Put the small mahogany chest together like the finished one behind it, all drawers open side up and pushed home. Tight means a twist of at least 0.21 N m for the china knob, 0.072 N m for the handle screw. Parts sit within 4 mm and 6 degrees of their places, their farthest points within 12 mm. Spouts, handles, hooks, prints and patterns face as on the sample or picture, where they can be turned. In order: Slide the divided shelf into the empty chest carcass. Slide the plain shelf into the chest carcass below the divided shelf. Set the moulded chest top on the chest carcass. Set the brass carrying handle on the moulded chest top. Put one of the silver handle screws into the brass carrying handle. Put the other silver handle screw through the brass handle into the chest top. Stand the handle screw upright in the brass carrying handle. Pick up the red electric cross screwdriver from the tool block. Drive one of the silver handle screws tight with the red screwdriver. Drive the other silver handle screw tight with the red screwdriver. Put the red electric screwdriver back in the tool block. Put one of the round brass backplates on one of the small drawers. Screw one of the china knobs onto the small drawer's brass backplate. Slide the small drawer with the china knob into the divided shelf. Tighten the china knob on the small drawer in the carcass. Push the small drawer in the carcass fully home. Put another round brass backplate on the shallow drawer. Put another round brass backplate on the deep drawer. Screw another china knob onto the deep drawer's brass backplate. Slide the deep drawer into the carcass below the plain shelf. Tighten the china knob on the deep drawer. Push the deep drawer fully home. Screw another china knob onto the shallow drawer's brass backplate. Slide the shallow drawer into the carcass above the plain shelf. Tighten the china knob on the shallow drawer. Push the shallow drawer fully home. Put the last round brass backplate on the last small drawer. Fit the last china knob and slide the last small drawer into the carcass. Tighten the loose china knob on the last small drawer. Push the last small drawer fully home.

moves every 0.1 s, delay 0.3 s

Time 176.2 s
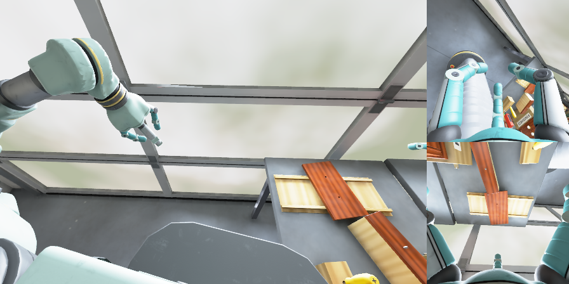C548 R633592297500600500412500547142t500390627i593554630m404555629e643541230 L455590337520595524530471591043t500530647i526485647m474485647e378557307 E513547

B518503512
B510502507
hold
hold
hold
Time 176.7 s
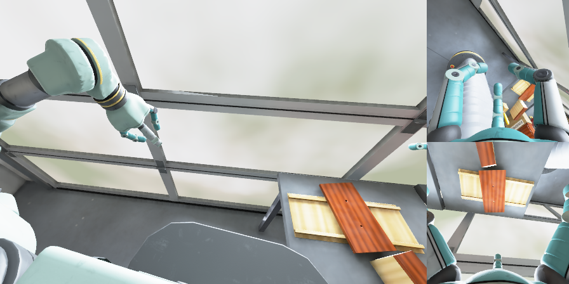C548 R633592296500600500412500547142t500390627i593554630m404555629e643541225 L455590337520595524530471591043t500530647i526485647m474485647e379557305 E513547

hold
hold
hold
hold
hold
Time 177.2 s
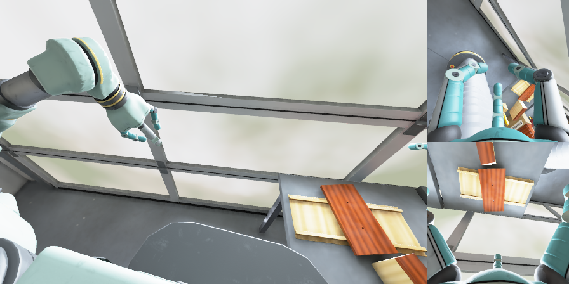C547 R633592297500600501412500547142t500390627i593554630m404555629e643541228 L455590338520595524530471591043t500530647i526485647m474485647e379558308 E513547

hold
R500499502500489500500t500504503i497498503m504498503 L499508498
R501502508500476500500t500506504i495497503m505497503 L500520499
R503515516500461500500t500505504m505497504 L500536499
R504531521500451500500t500501501i499500500m501500501 L500546500
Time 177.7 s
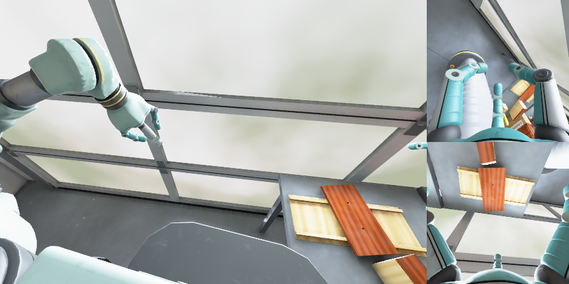C547 R633592297500600501412500547142t500391627i593554630m405555629e643541227 L455590338520595524530471591043t500530647i526485647m474485647e379558307 E513547

R505547523500445499500t500504503i495497504m506497505 L500551499
R505557524500442499500t500502502i501500500m502499501 L500550498
R505566524501442499500t500504503i493496505m505497504 L500541498
R505571524501443500500t500509505i488493507m511494506e496529528 L500530498
R505575523501444500500t500499500i502501498m498501498e493531530 L499517498
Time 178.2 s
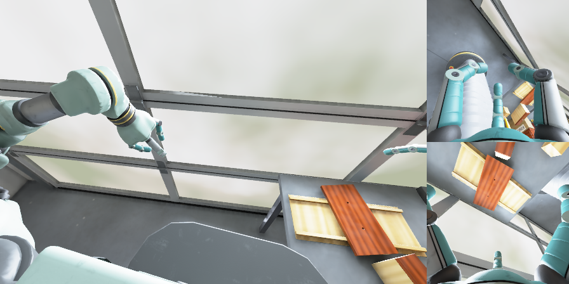C547 R635606306500600500402500480142t500398632i587550635m413550635e643547235 L456609338520595524530471591043t500530647i526485647m474485647e378568304 E513547

R505577522501446500500t500497498
R505578521501448499500m493504495 L499502499
R504578520501451499500
R504576518501455499500
R503573515501460500500
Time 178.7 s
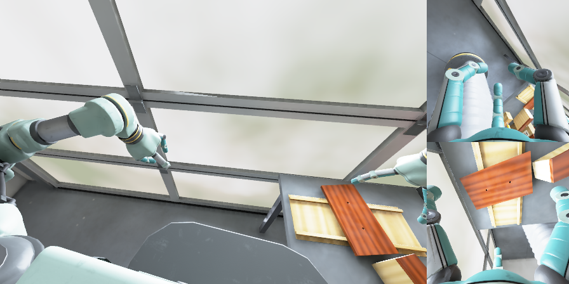C547 R637637316499600499446499416142t500398633i587550634m412551634e640560248 L455617337520595524530471591043t500530647i526485647m474485647e377572302 E513547

R503562511501468500500
R502548507501476500500
R501528504501486499500
hold
R499502500
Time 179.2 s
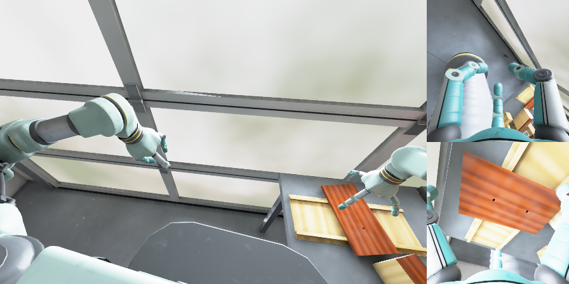C547 R638664322499600499495499400142t500398633i588551634m412551634e633577258 L455617337520595524530471591043t500530647i526485647m474485647e377572302 E513547

R499499499
hold
L500499499
hold
hold
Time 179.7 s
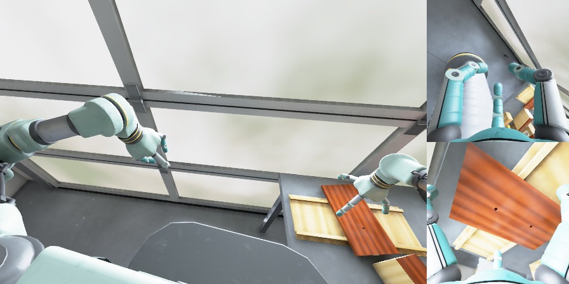C547 R639669323500600500504500400142t500398633i588551634m412551634e632579259 L455617338520595524530471591043t500530647i526485647m474485647e377572302 E513547

hold
hold
L500498498
hold
hold
L500499499
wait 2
R500510500
R501520501e489512512
R501527500
R500524500
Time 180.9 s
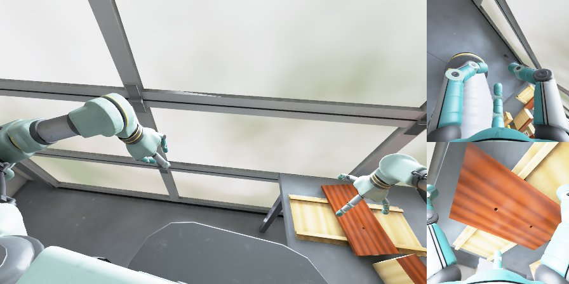C547 R639669323500600500504500400142t500398633i588551634m412551634e632579260 L456617337520595524530471591043t500530647i526485647m474485647e378572303 E513547

R500516499
hold
hold
R499499499
hold
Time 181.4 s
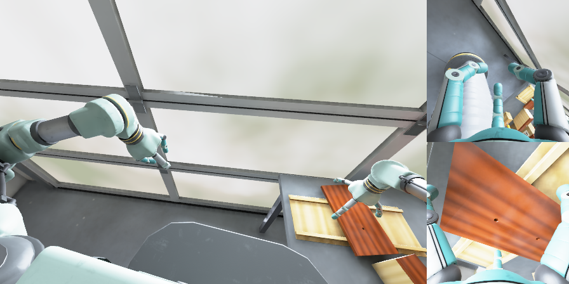C547 R639680323500600500504500400142t500398633i588551634m412551634e628585263 L456617337520595524530471591043t500530647i526485647m474485647e378572302 E513547

hold
Rt500508506i492496506m507496506
Rt500511509i489494509m510494508
Rt500511508
Rt500509506i495497503m506497504
Rt500504501i490495504m510495505
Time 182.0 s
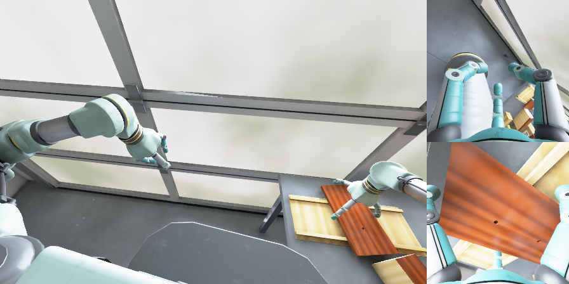C547 R639680323500600500504500400142t500405638i583548638m417548638e628585263 L456617337520595524530471591043t500530647i526485647m474485647e378572302 E513547

Rt500511504i479489508m521488509
Rt500517505i470484510m532483510
Rt500517506m531485510
hold
Ri470488510m530489510
Ri469488509m530489509
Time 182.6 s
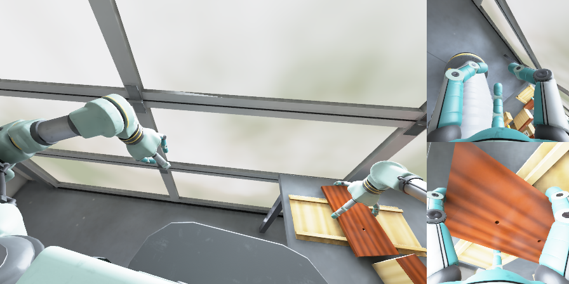C547 R639679323500600500504500400142t500412642i579543641m421543641e628585263 L456617337520595524530471591043t500530647i526485647m474485647e378572303 E513547

Rt500513504i469489509
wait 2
Rt500512504i468490509m531490509
R499499499
R499493499
R500487499
R500479499
R500476499t500510504i468491509m532491509
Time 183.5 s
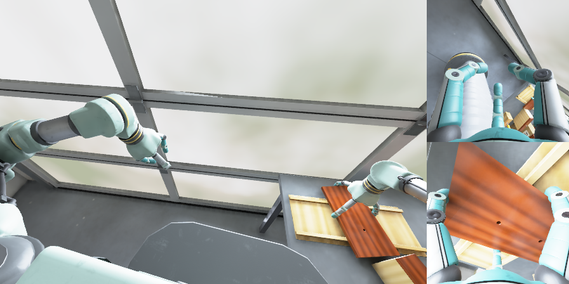C547 R639679323500600500504500400142t500414642i579543641m421543641e628585263 L456617337520595524530471591043t500530647i526485647m474485647e378572303 E513547

R499480499
R499488499
Rt500509503i467491509m532492509
hold
hold
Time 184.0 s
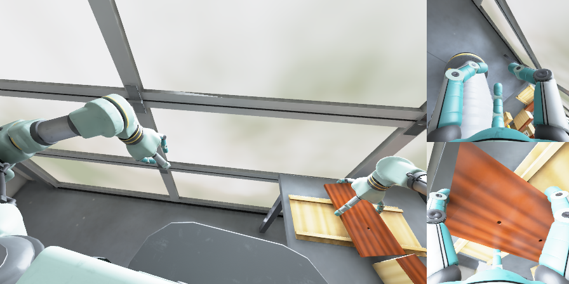C547 R639672323500600500504500400142t500414643i579543641m421543641e631581261 L456617337520595524530471591043t500530647i526485647m474485647e377572303 E513547

Rt500508503m533492509
R502492503i466492509
R506483509
R510470517t500507502
R512459522
R511450523i465492509
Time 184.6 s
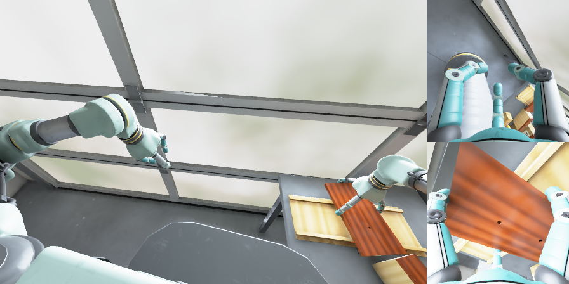C547 R641670325500600500504500400142t500414643i579543641m421543641e630580261 L456617337520595524530471591043t500530647i526485647m474485647e377572303 E513547

R506444519e497474517
R499442512t500506502m534493509e502471509
R492440505e506468501
R484443496e509470493
R478445488
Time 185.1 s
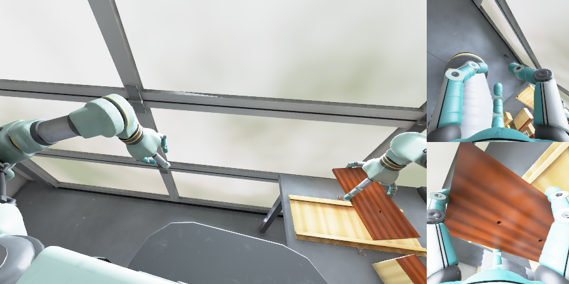C548 R644652333500600500504500400142t500414642i579543641m421543641e630571266 L456617337520595524530471591043t500530647i526485647m474485647e377572302 E513547

R472450480t501505502i464493509
R467457474
R464464468
R463468464499500501500m535494509
R465475464t501504502
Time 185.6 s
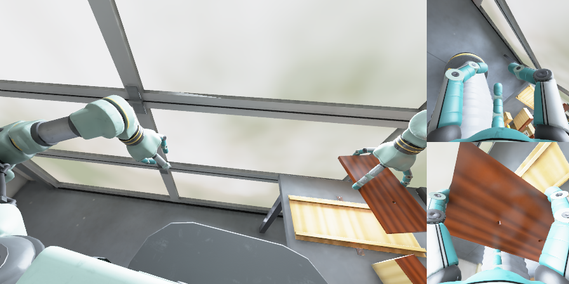C547 R635631329501600501504501400142t500414642i579543641m421543641e636560258 L456618337520595524530471591043t500530647i526485647m474485647e377573302 E513547

R470481467t501504502i463493509
R478488475t501504502
Rt501504501
Rt501503501
Rt501503501
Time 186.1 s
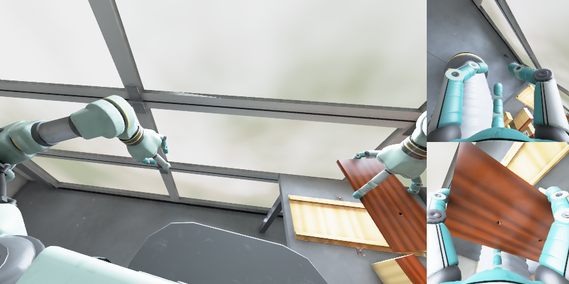C547 R621621315500600501504501400142t500413642i579543641m421543641e640555247 L456618337520595524530471591043t500530647i526485647m474485647e378573303 E513547

R499498499t501503501
Rt501503501m536495509
Rt501503501
Rt501503501 B495499496
Rt501503501 B485497490
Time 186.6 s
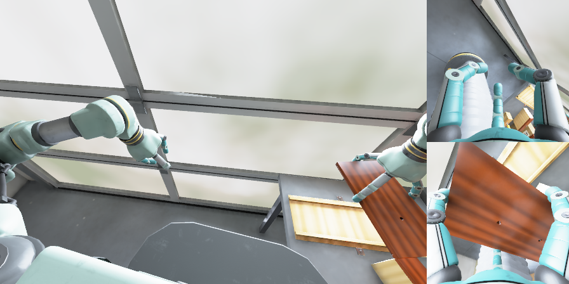C547 R620621314500600500504500400142t500413642i579543641m421543641e640555246 L456618337520595524530471591043t500530647i526485647m474485647e377573302 E513547

Rt501503501 B473495481
Rt501503501 B463494474
Rt501503501 B453493467
Rt501503501 B444491461
Rt501503501 B438490456
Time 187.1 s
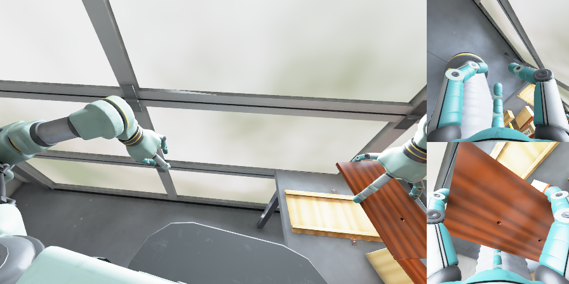C548 R620621312500600500504500400142t500413642i579543641m421544641e641554243 L455618336520595523530471591043t500530647i526485647m474485647e377572299 E513547

Rt501503502m536494509 B434490453
Rt501503502 B431490451
Rt501503501 B429490450
Rt501503501i462493509 B430490451
Rt501503501 B432491452
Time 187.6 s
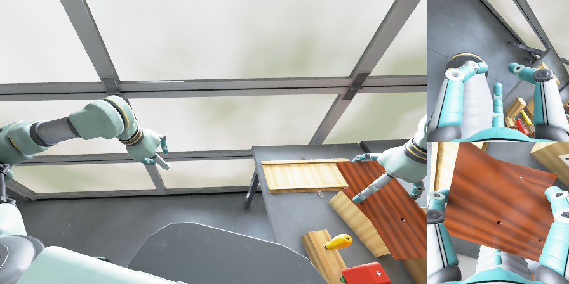C547 R620621314499600500504500400142t500413642i579543641m421544641e640555246 L455618337520595524530471591043t500530647i526485647m474485647e377573302 E513547

Rt501503501 B437491455
Rt501502501 B443491460
Rt501502501 B451492466
Rt501502501 B460494472
Rt501503501 B471495479
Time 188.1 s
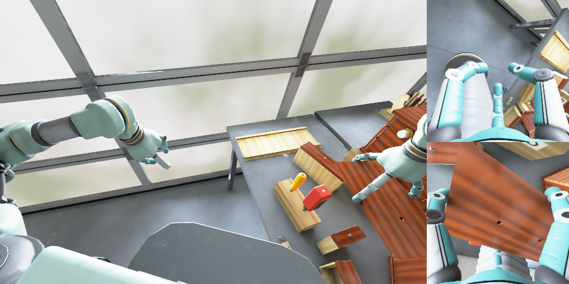C547 R620620315500600500504500400142t500413642i579543641m421544641e640555248 L456618338520595524530471591043t500530647i526485647m474485647e377573304 E513547

Rt501503501 B482497487
Rt501502501
Rt501502501
Rt501502501
Rt501502501
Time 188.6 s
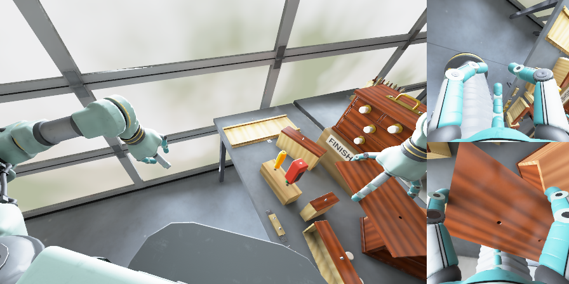C547 R620621316500600500504500400142t500413642i579543641m421544641e640555249 L456618339520595524530471591043t500530647i526485647m474485647e378573305 E513547

Rt501502501
Rt501502501
Rt501502501
Rt501502501
Rt501502501
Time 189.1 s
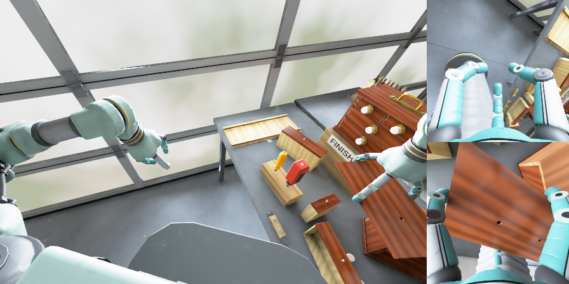C548 R620621314500600500504500400142t500412642i579543641m421543641e640555246 L456618337520595524530471591043t500530647i526485647m474485647e377573302 E513547

Rt501502501
Rt501502501
Rt501502501
Rt501502501
R504498496500505500500t501502501
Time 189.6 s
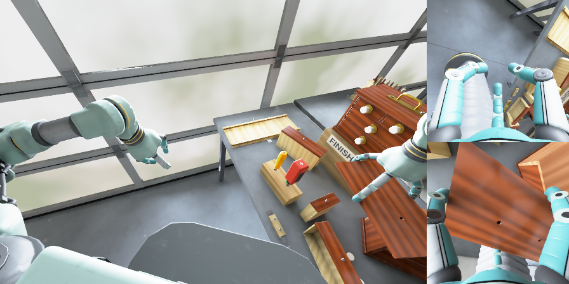C547 R620621314500600500504500400142t500412642i579543641m421543641e640555246 L456618337520595524530471591043t500530647i526485647m474485647e378573302 E513547

R510499492500512500500t501502501
R520500486500522500500t501502501
R529501480500531500500t501502500
R536501476499536500500t501502500
R539501473499539500500t501502501
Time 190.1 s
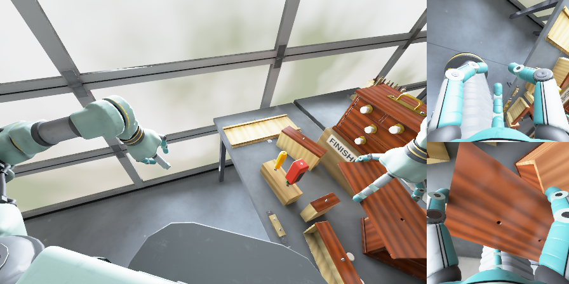C547 R625621312500600500488500401142t500412642i579543641m421543641e641555244 L456618337520595524530471591043t500530647i526485647m474485647e378573302 E513547

R541500472499539500500t501502501
R541501472500539500500t501502501
R541501473500539500500t501502501
R541501473500539500500t501502501
R542502472499539500500t501502501
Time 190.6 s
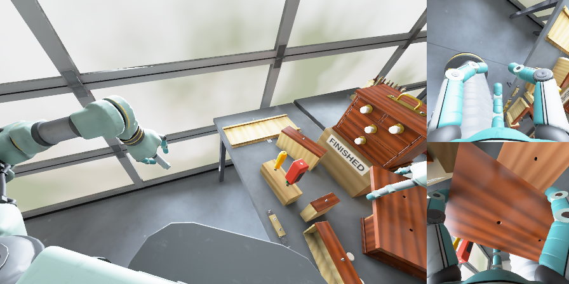C547 R639622302499600500442500419142t500412642i579543641m421543641e643555232 L456618337520595524530471591043t500530647i526485647m474485647e377573303 E513547

R542502472499539500500t501502501
R542503472499539499500t501502501
R541503472499539499500t501502500
R541504472500539499500t501502500
R540505472500539500500t501502501
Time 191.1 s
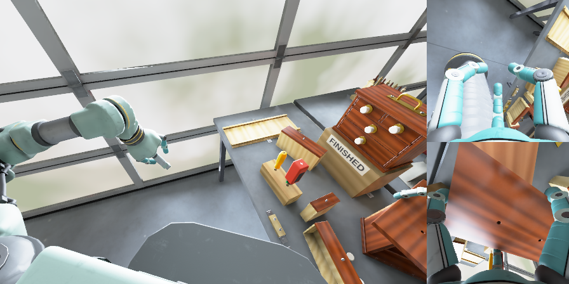C547 R659624290500600500405499469142t500412642i579543641m421543641e644555222 L456618338520595524530471591043t500530647i526485647m474485647e377573303 E513547

R539507473500539500500t501502501
R538509474500538500500t501502501
R533511478500534500500t501501501
R526510482500528500500t501501501
R516508488500519500500t501502501
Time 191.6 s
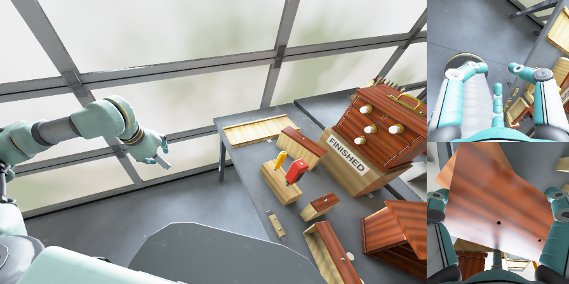C547 R676628279499600500403499525142t500412641i579543641m421543641e644556217 L456618338520595524530471591043t500530647i526485647m474485647e377573303 E513547

R507503494500510499500t501502500
Rt501502500
Rt501501500
R498498499500500500500t501501501
Rt501501501
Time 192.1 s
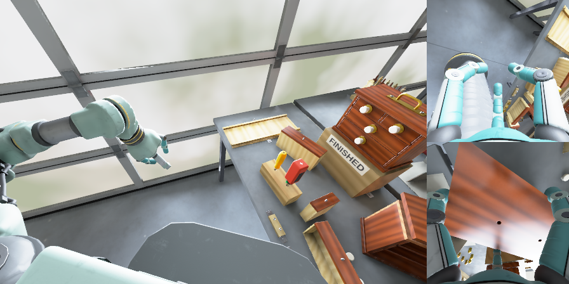C547 R682631275500600500411500546142t500412641i579543641m421543641e644557217 L456618338520595524530471591043t500530647i526485647m474485647e377573303 E513547

Rt501502501
Rt502502501
Rt502501501
Rt502501500m536493509
Rt502501500
Rt502502500
Rt502502501
R499497499t502502501
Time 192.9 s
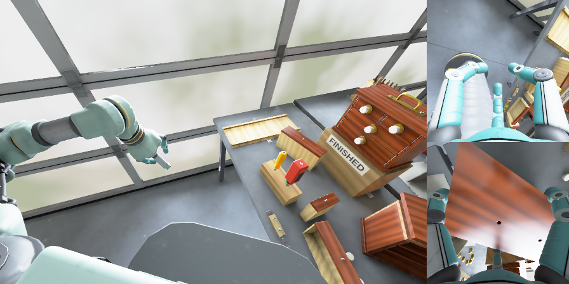C547 R682631275500600500411500546142t500412641i579543641m421543641e644557218 L456618338520595524530471591043t500530647i526485647m474485647e377573303 E513547

R498497499t502501501
Rt502501501
R497497499t502501501
Rt502502500
Rt502502500
Rt502501500
Rt502501501
R499499499501500501500t502501501
R500505497503500501500t502502501
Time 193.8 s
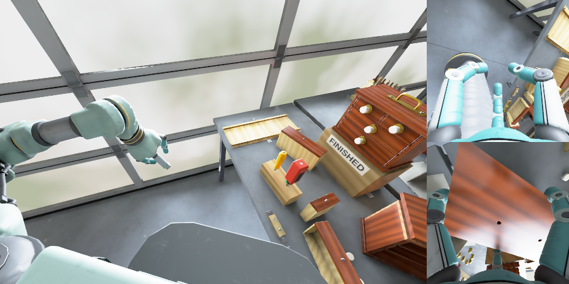C547 R682631275500600500411500546142t500412641i579543641m421543641e644557217 L456618338520595524530471591043t500530647i526485647m474485647e377573303 E513547

R500512495504501502500t502502501
R500514495t502502501
R499511497503500501500t502501501
R498506501t502501500
R497502504501500500500t502502500
R496500505t502502500
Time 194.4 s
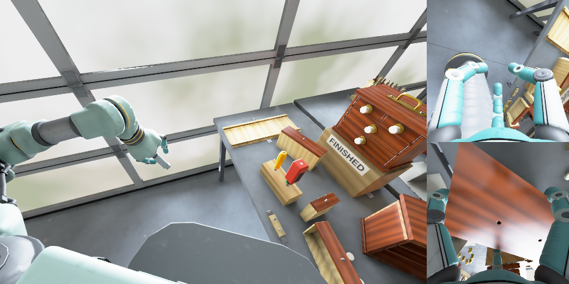C547 R682635274498600503411497546142t500412642i579543641m421543641e644558216 L456618338520595524530471591043t500530647i526485647m474485647e377573303 E513547

R496500504499500500500t502502501
R496501503498500500500t502502501i462494509m536494509e501498511
R496503503497500500500t502502501
R497503502t502502501
R498503501498500499500t502502501
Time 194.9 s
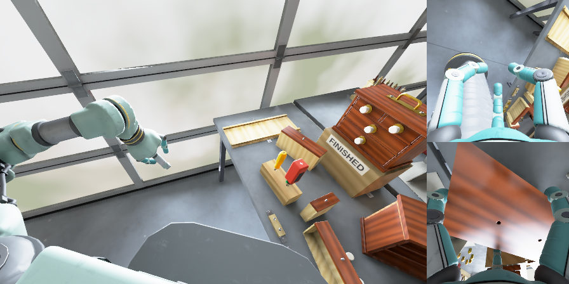C547 R682637276498600503411497546142t500412641i579543641m421543641e644559218 L456618338520595524530471591043t500530647i526485647m474485647e377573303 E513547

R499503499t502502501
R500502498t502502501
Rt502502501
Rt502502501
Rt502502501
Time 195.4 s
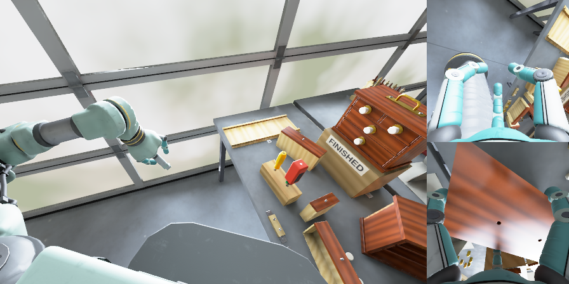C547 R682638276498600501411498546142t500412641i579543641m421543641e644559220 L456619338520595524530471591043t500530647i526485647m474485647e378573303 E513547

Rt502502501
Rt502502501
Rt502502501
Rt502502501
Rt502502501
R500500499t502502501
R500499499t502502501
R500498499t502502501
Rt502501501
Rt502501501
Rt502502500
Rt502502500
Rt502502500
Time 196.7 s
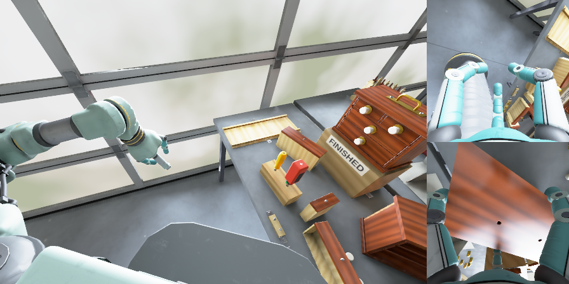C547 R682638276498600501411498546142t500412642i579543641m421543641e644559220 L456619338520595524530471591043t500530647i526485647m474485647e378573303 E513547

Rt501501500i473494508m525494508
Rt500500501i493499503m507499503
Rt500499500i501501500m499501500
Rt500498499i502501499m498501499
Rt500496497i502502498m498502498
Rt500494496i503502497m497502497
Rt500490494i507506494m493506494
Rt500491495m494505495
Ri504504497
Rt500497498i501502499m499502499
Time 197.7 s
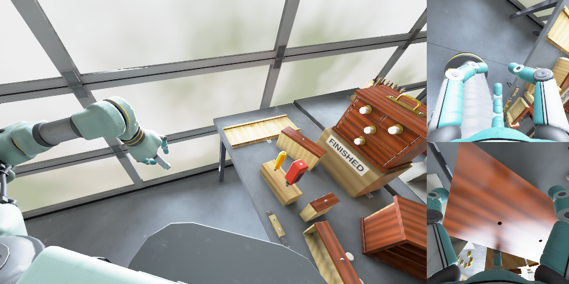C547 R682638276499600500411499546142t500407638i584546638m417546638e644559220 L456619338520595524530471591043t500530647i526485647m474485647e377573303 E513547

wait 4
R498496499
R499488499
R499480499
R499474499
R499474499
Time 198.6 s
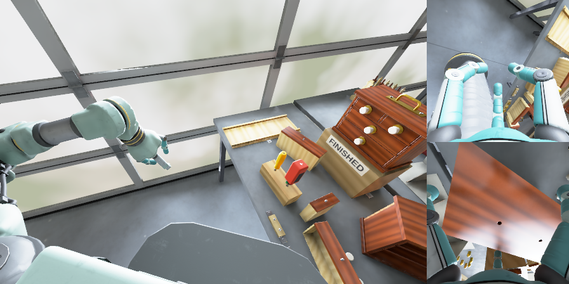C547 R682637276499600500411499546142t500398633i588551634m412551634e644558219 L456619338520595524530471591043t500530647i526485647m474485647e377573303 E513547

R499481499
hold
hold
hold
R499498499t500501500i499500500
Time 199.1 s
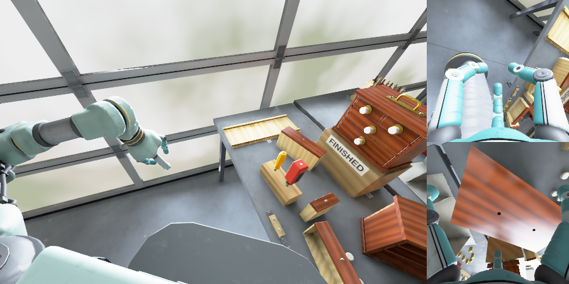C547 R682629276499600500411499546142t500398633i588551634m412551634e644557218 L456619338520595524530471591043t500530647i526485647m474485647e377573303 E513547

R501497496499502499500t500509507i492495506m508495506
R504495493498504498500t500511508i489494508m510494508
R506494491497506498500t500510508i489494509
R507493490497507498500t500510507i491495508m510494508
R508493490496507498500t500509506i491495506m510494506
R508493489496507497500t500510504i488493504m511494505
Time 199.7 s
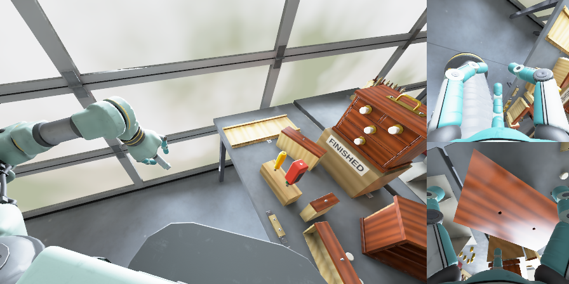C547 R683628274500600498413501549142t500409641i579546641m420546640e644557217 L456619338520595524530471591043t500530647i526485647m474485647e377573303 E513547

R508492487496508496500t500509502i487492502m511494502
R508491484495509494500i489494500m511494500
R509490481495510493500t500504500i491495500m510494500
R509491480494510493500t500504500i491495500m510494500
R509491480494510493500t500509500i490494500m511494500
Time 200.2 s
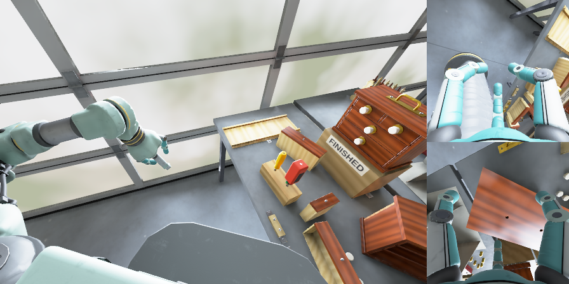C547 R687626269504600493419508559132t500423647i562536647m437537647e644556217 L456619338520595524530471591043t500530647i526485647m474485647e377573303 E513547

R508492480494510493500t500510500i491494500m510494500
R507493479494510493500t500510499i491494500m510494500
R506494477494510494500t500509499i490494500m510494500
R506495475494510494500t500508500i490495500m510494500
R505496475494510494500t500509500i490494500m510494500
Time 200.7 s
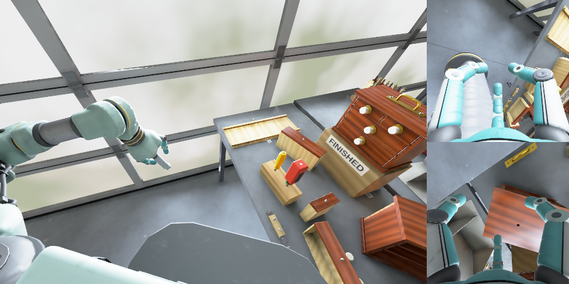C547 R692623261512598483430521569101t500436647i548527647m452528647e644556214 L456619338520595524530471591043t500530647i526485647m474485647e377573303 E513547

R505498475494510495500t500510500i490494500m510494500
R504500475494510496500t500510500i489494500m511494500
R503503475495511498500t500510500i489494500m511494500
R501506476496511499500t500512500i489494500m511494500
R499508476496511501500t500512500i490494500m509495500
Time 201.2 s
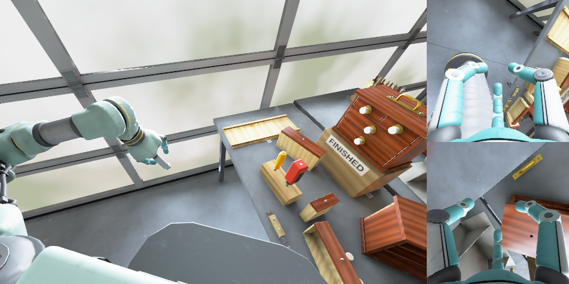C547 R694622251516595474441531575071t500449647i535520647m466520647e643556210 L456619338520595524530471591043t500530647i526485647m474485647e377573303 E513547

R499509476496510501500t500512500i495497500m505497500
R498510476497510502500t500512500i497498500m503498500
R497512477498509502500t500509500
R495514479499509503500t500507497i489493495m512493495
R493515480500508504500t500503500i499500500m501500500
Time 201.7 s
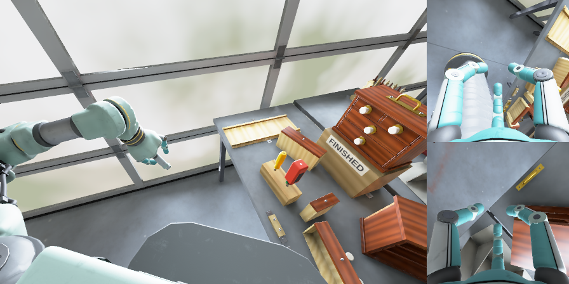C547 R695626241512593465454536581039t500467647i521512647m478512647e643557209 L456619338520595524530471591043t500530647i526485647m474485647e377573303 E513547

R492516482501508505500t500506498i493496497m507496497
R492517482502507505500t500513495i486492492m513492492
R491518483503507505500t500500501i501501500m499501500
R490518484503506504500t500496503i509505504m491505504
R488518486504505504500
